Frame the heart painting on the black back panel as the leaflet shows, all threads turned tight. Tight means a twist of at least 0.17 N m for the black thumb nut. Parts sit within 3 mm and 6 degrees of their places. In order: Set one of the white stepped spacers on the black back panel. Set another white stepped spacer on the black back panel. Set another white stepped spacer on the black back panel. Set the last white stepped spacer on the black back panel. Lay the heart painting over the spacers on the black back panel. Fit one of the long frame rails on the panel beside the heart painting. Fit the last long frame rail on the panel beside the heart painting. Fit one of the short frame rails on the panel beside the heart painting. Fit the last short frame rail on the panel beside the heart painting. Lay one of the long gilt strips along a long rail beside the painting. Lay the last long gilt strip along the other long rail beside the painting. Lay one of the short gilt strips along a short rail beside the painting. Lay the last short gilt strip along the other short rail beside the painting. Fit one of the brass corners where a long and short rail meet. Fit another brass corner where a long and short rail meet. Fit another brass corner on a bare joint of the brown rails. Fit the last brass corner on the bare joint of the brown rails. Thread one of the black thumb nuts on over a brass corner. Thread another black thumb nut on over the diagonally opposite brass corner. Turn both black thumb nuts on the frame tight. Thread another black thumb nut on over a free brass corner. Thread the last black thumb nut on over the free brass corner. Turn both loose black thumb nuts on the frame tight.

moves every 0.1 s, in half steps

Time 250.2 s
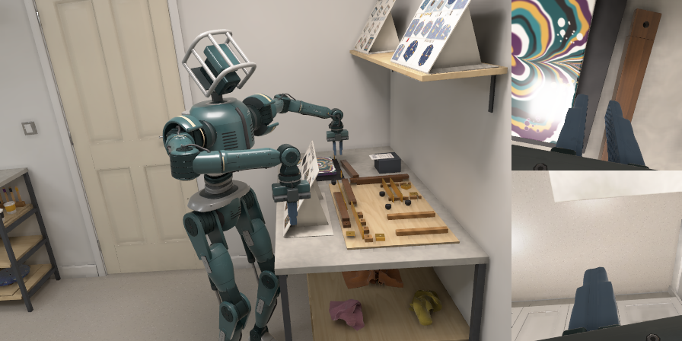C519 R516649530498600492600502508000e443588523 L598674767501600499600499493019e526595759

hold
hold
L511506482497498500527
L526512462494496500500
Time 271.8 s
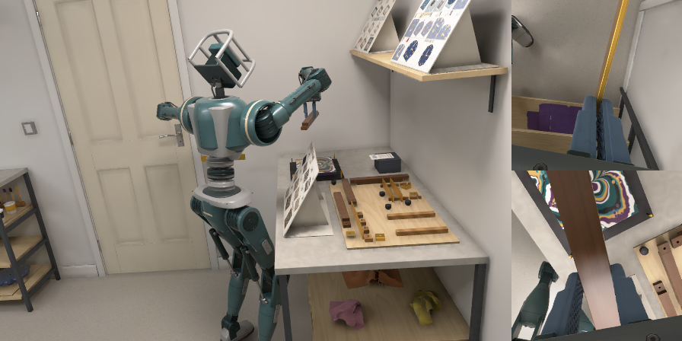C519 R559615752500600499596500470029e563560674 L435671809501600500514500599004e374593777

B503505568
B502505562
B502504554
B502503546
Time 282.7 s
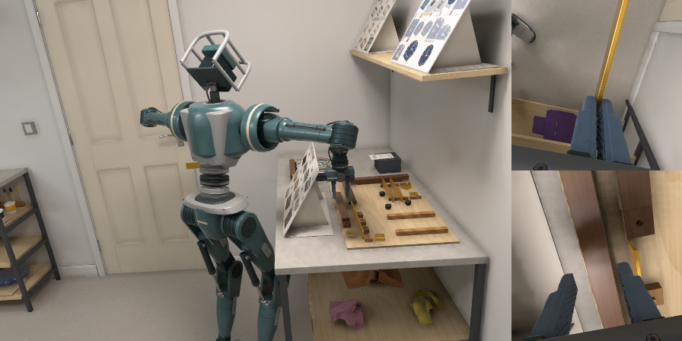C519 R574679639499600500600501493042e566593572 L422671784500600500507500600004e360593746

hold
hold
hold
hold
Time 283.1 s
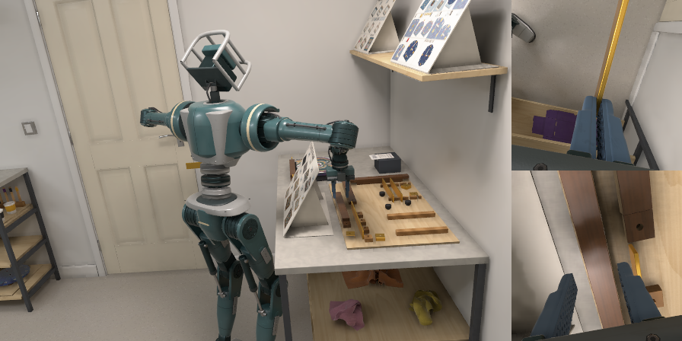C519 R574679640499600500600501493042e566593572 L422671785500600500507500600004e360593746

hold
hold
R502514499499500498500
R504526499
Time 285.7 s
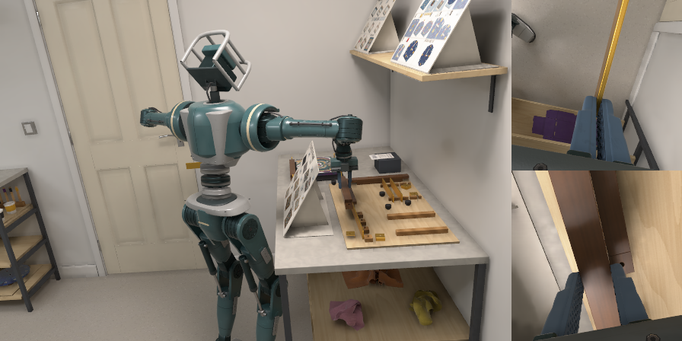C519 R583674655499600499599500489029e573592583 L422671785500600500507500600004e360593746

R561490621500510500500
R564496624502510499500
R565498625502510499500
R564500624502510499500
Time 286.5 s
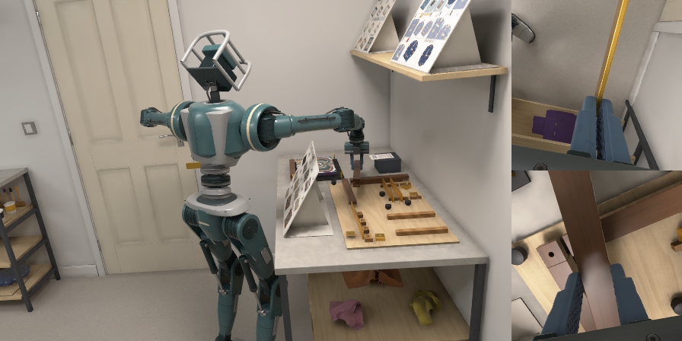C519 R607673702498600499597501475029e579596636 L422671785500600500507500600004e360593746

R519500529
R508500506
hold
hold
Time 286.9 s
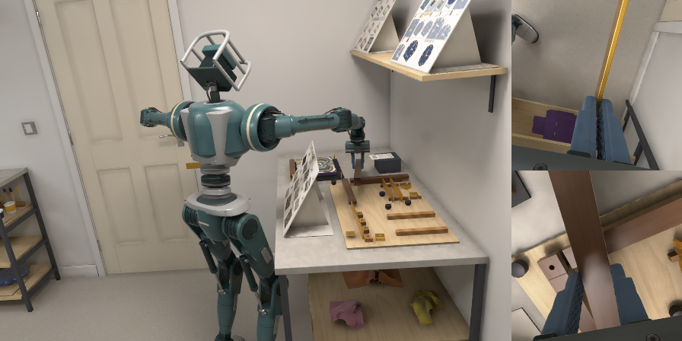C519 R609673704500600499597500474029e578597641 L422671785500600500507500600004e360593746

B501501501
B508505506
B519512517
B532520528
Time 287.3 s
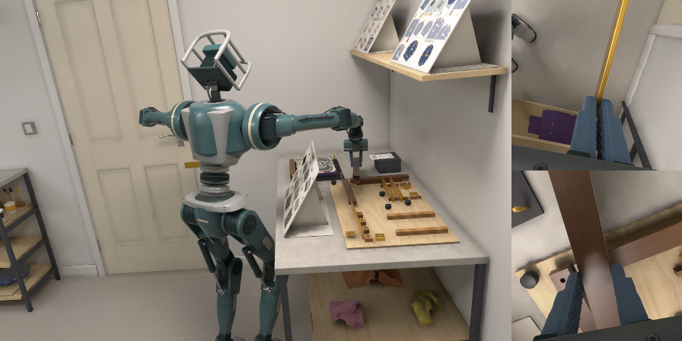C519 R608673715500600499597500477029e578597647 L418670789500600501504499600004e359593748

B542527537
B548530541
B548531542
B543528538
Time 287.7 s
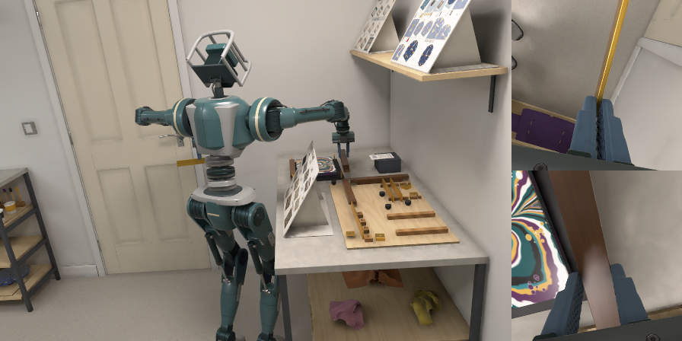C519 R601674757500600499599500489029e579597684 L404671808500600500492500600004e350593759

B533522529
B520513518
hold
hold
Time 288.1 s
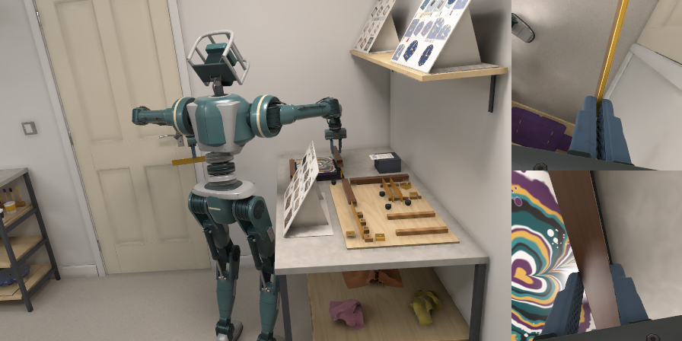C519 R596673772500600498600500493029e578597704 L397671815500600500487500599004e344593764

hold
hold
hold
hold
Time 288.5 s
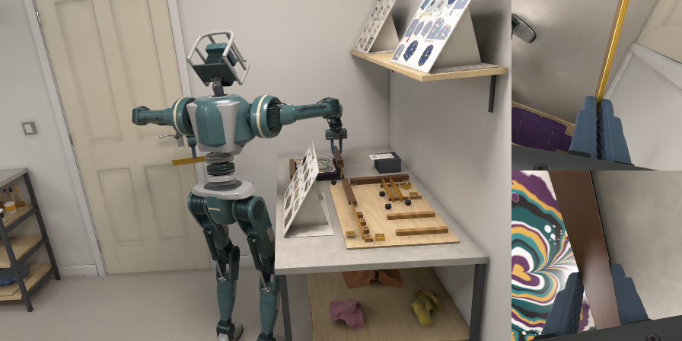C519 R597673771500600499600500493029e578597703 L397671814500600500487500599004e345593764

hold
hold
R501510502
R503520501
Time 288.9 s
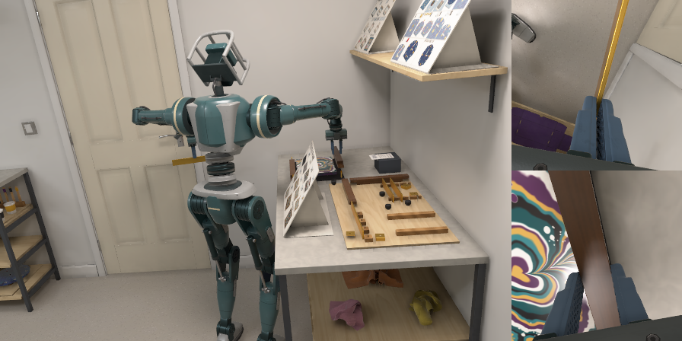C519 R597675771500600499600500493029e578597703 L397671814500600500487500599004e344593764

R502518499
hold
R498500501
hold
hold
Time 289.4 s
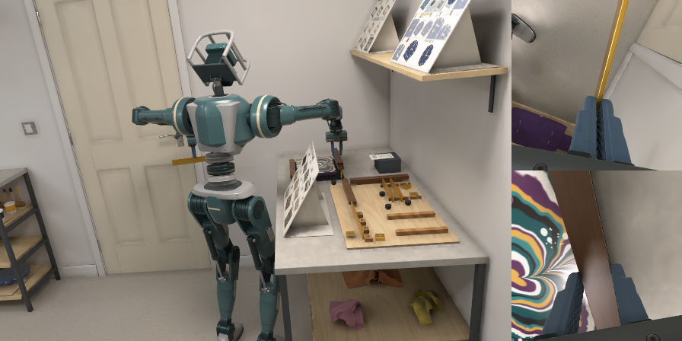C519 R597676771500600499600500493029e578598704 L397671814500600500487500599004e344593764

hold
R500502500
R500506500
R500510500
R500510500
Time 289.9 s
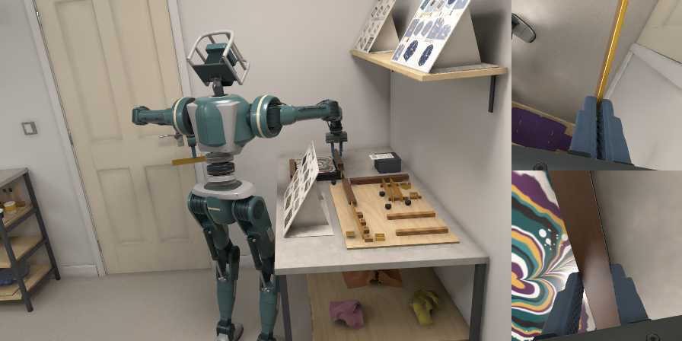C519 R597678771500600499600500493029e577599704 L397671814500600500487500599004e344593764

R502508499
R502506499
R500504500
hold
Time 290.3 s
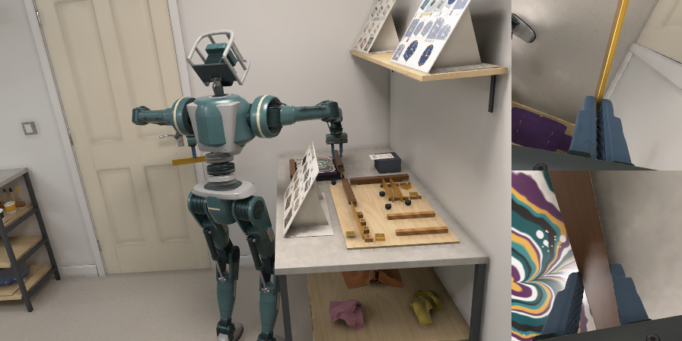C519 R597680771500600499600500493029e577600704 L397671814500600500487500599004e344593764

R500500500
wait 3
R502498499501500502500
R502500499502500504500
R501502497503500505500
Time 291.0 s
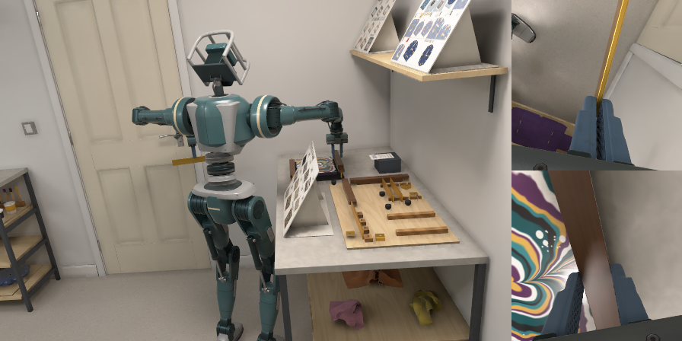C519 R597680771499600499600501493029e577600704 L397671814500600500487500599004e344593764

R501506497
R502508499
R500508500500500500500
R500508500
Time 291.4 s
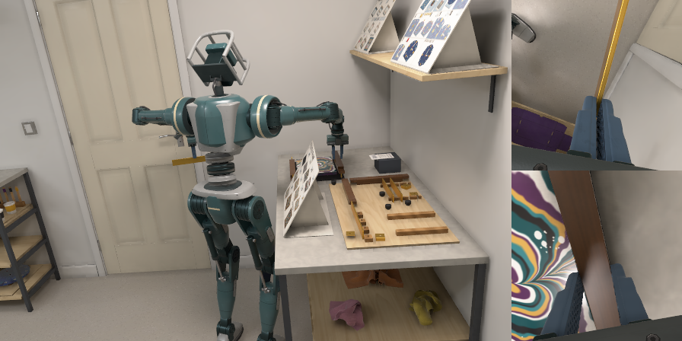C519 R597681771497600500600503493029e577602704 L397671814500600500487500599004e344593764

R500508500
R500510500499500498500
R500510500498500496500
R500512500498500496500
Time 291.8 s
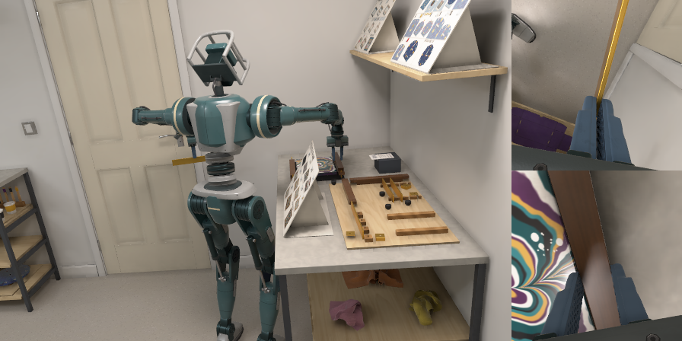C519 R597683771498600500600502493029e577603704 L397671814500600500487500599004e344593764

R500510500498500496500
R498510501
R498510501499500498500
R500508500499500498500
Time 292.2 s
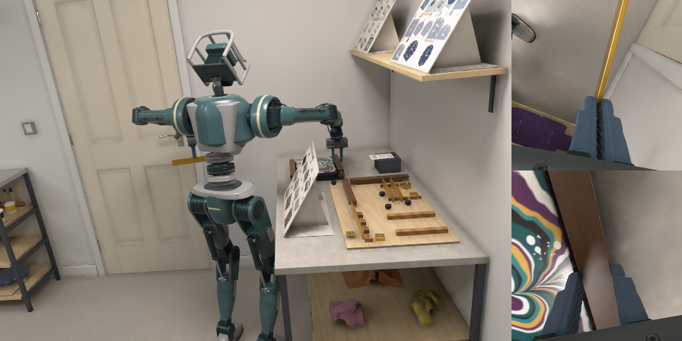C519 R597686771500600499600500493029e576604706 L397671814500600500487500599004e344593764

R500506500
hold
R500500500
hold
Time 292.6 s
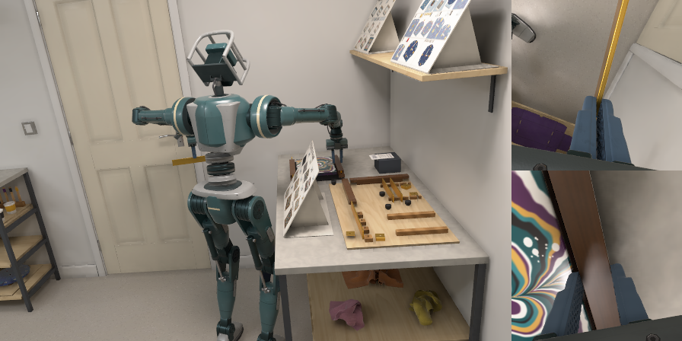C519 R597687771500600498600499493029e575604706 L397671814500600500487500599004e344593764

hold
R500500500500500500510
R500500500500500500509
hold
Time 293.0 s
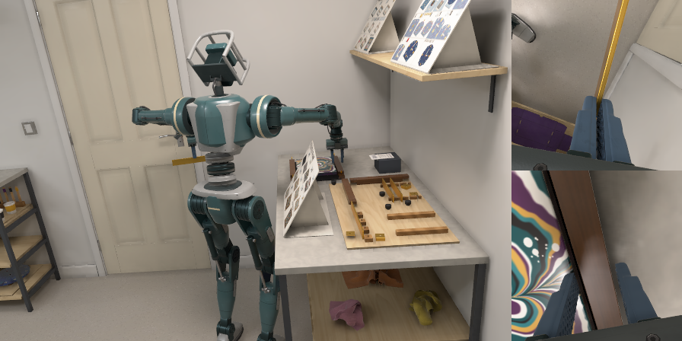C519 R597687771500600498600499493038e575604706 L397671814500600500487500599004e344593764

hold
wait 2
R499480485
R497462465500500500504
R497460428
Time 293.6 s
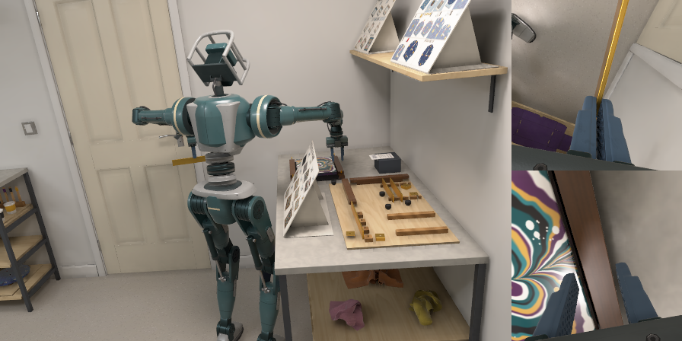C519 R597682766501600499600499493042e579601701 L397671814500600500487500599004e344593764

R494472394
R494484371
R491494363
R491500362
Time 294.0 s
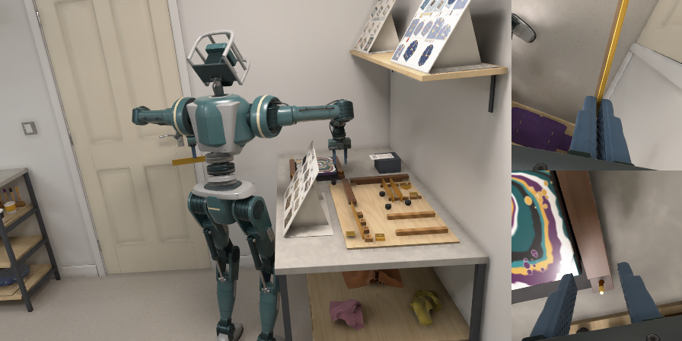C519 R595679740501600499600499493042e587595675 L397671814500600500487500599004e345593764

R490502360499502503500
R491502359
R491502359
R492502361
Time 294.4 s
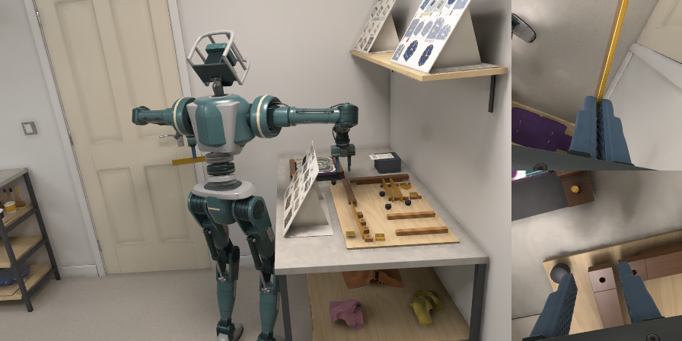C519 R593679710500600499600500492042e585594646 L397671814500600500487500599004e344593764

R493500362
R493500367
R490502378e436498396 Le502500499
R493502404
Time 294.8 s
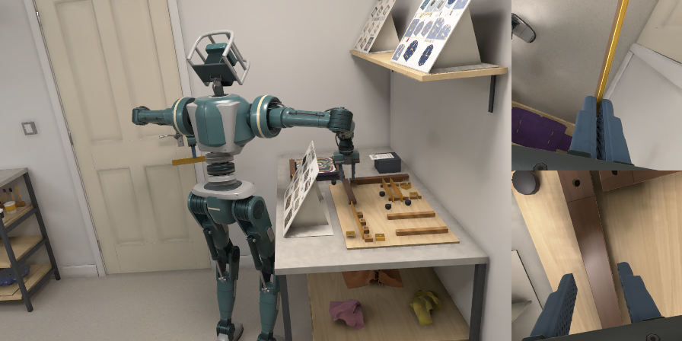C519 R591679683500600499600500492042e573593621 L397671814500600500487500599004e344593764

R494500435
R500500466
hold
R500502500500502500500
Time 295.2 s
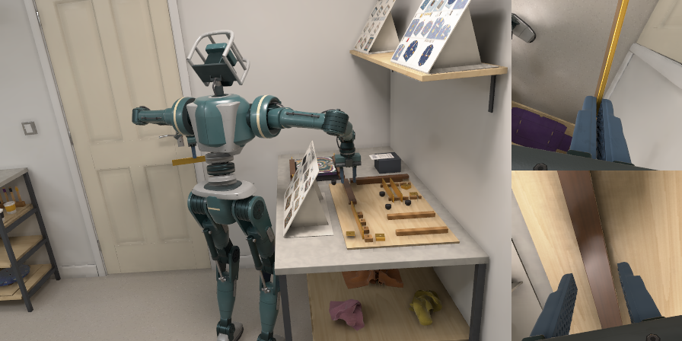C519 R591679677500600499600500492042e567592614 L397671814500600500487500599004e344593764

hold
hold
R500514500
R500528500
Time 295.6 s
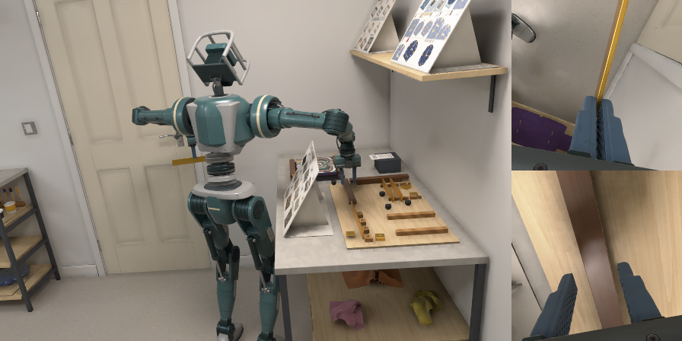C519 R590681677500600499600500492042e568592615 L397671814500600500487500599004e344593764

R500534500
R500532500
R500526500
R500518500
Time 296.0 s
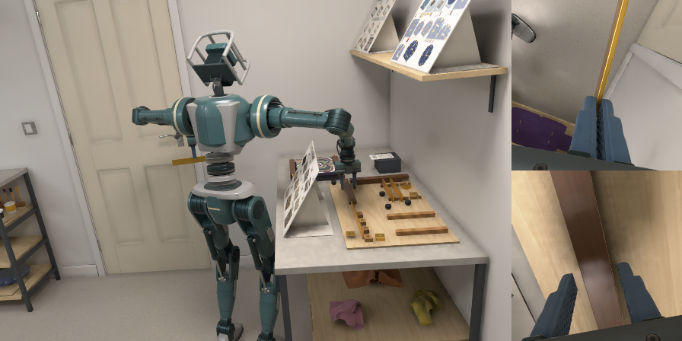C519 R590687677500600499600500492042e570592618 L397671814500600500487500599004e344593764

R500510500
hold
hold
R501500502500500500477
hold
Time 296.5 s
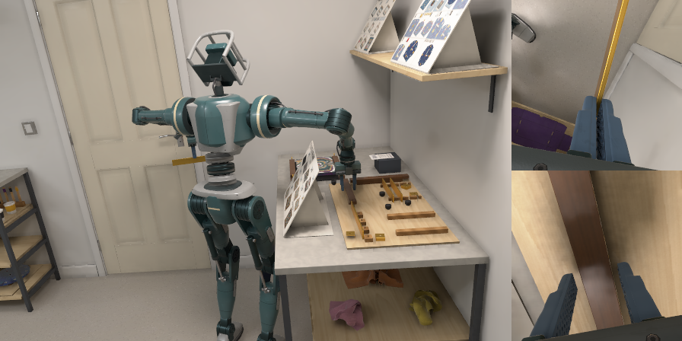C519 R590688677500600499600500492042e571592618 L397671814500600500487500599004e344593764

R500500500
hold
hold
hold
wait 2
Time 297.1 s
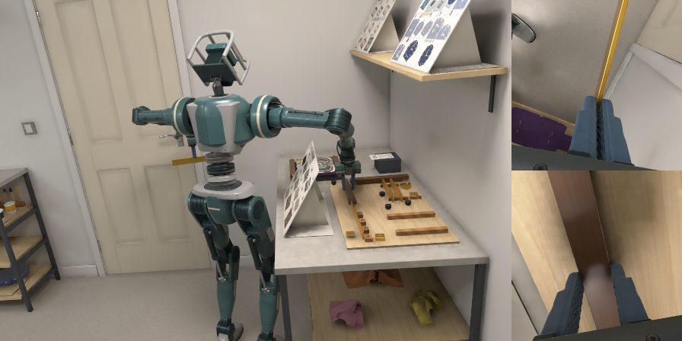C519 R590688677500600499600500492029e571592618 L397671814500600500487500599004e344593764

R500474500
R500448504500502500500
R501430522500514500500e489504488
R497428545500528500500e507506508
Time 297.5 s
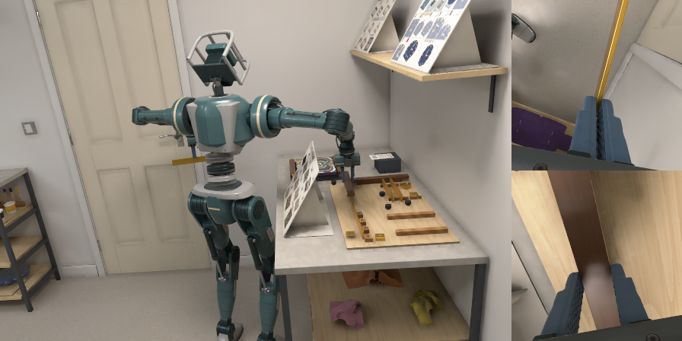C519 R590677680500600499599500485029e569592616 L397671814500600500487500599004e344593764

R495450574499542498500e531506540
R489480593499554498500
R480498602501562502500
R472504599502564504500
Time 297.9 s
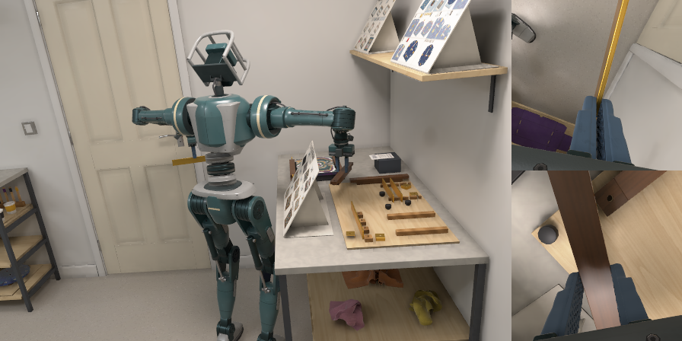C519 R587673700499600499585500447029e577593628 L397671814500600500487500599004e344593764

R468504592501564502500
R467500586500564500500
R463498582502566499500
R456498579502566499500e522498582
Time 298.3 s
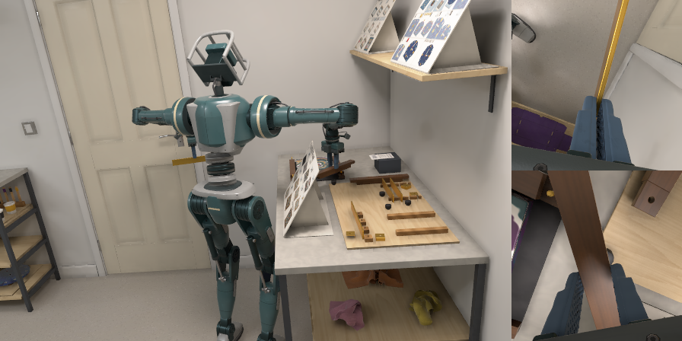C519 R580673718500600499551500414029e585593646 L397671814500600500487500599004e344593764

R447498574500564500500e516496584
R444498572500564500500e512496585
R440506565500562500500
R443514558500556500500
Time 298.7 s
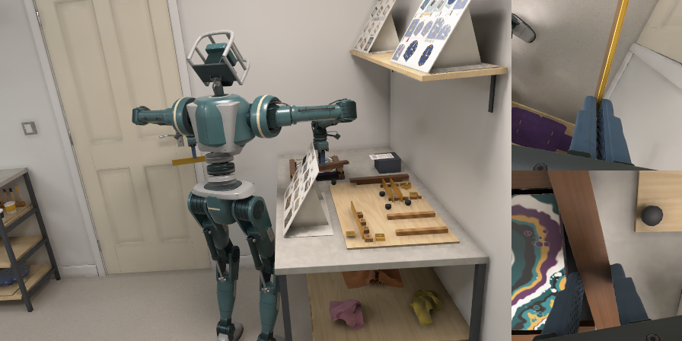C519 R568674732500600499508499400029e587593664 L397671814500600500487500599004e344593764

R459528541500540500500
R476536522500522500500
R489528506500510500500
R498510501
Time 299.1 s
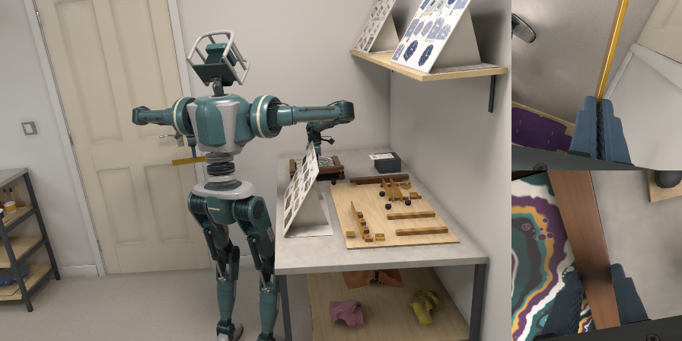C519 R564680737500600499493499400029e587596673 L397671814500600500487500599004e344593764

hold
hold
R500502500
R502504499
R502506499501500502500
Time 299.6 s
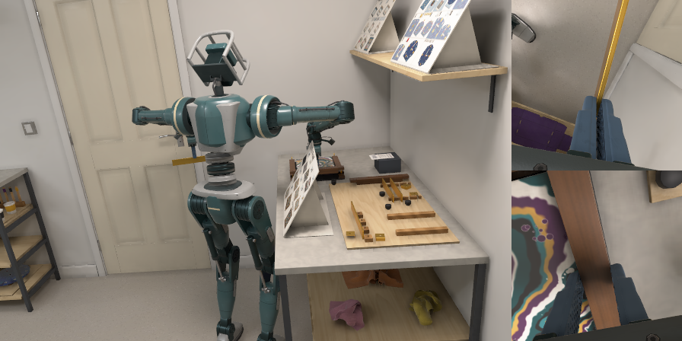C519 R564681737500600499493499400029e587596673 L397671814500600500487500599004e344593764

R502506499
R502508499
R500508500
R500508500
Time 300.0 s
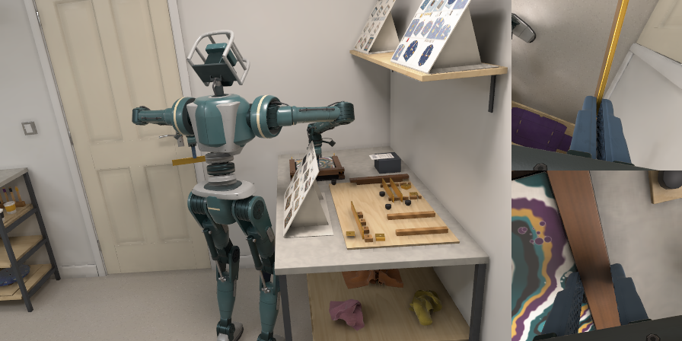C519 R564682737499600499493499400029e587597673 L397671814500600500487500599004e344593764

R500506500
R500504500
R500502500
hold
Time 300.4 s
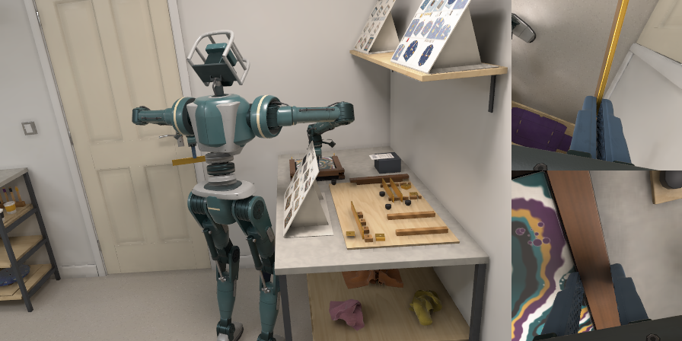C519 R564684737499600499493499400029e587597673 L397671814500600500487500599004e344593764

hold
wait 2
R500498500501500502500
R500500500504500503500
R502504499505500504500
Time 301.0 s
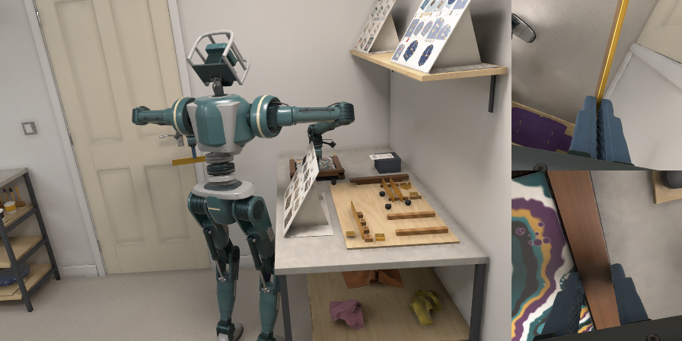C519 R564684737498600501493501400029e587598672 L397671814500600500487500599004e344593764

R501506497504500503500
R499506498
R499510498
R500512500
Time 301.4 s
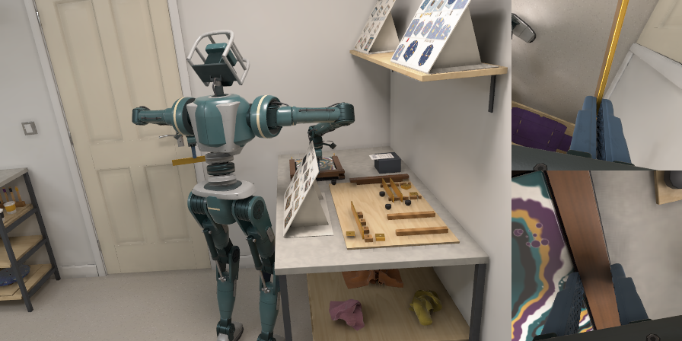C519 R564685737498600502493502400029e587598671 L397671814500600500487500599004e344593764

R500510500
R500508500497500499500
R500508500495500498500
R500508500495500498500
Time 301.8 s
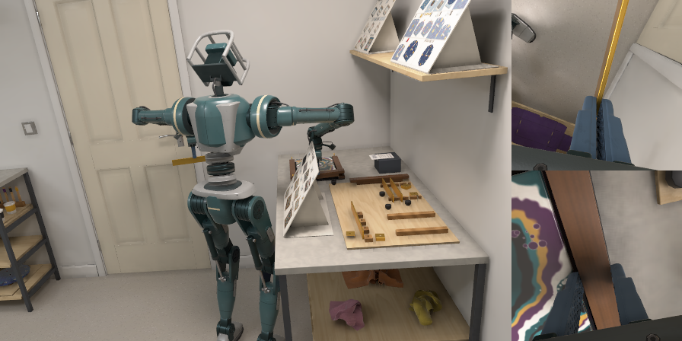C519 R564687737499600500493500400029e587599673 L397671814500600500487500599004e344593764

R500506500496500500500
R500500500501500502500
R502500499
hold
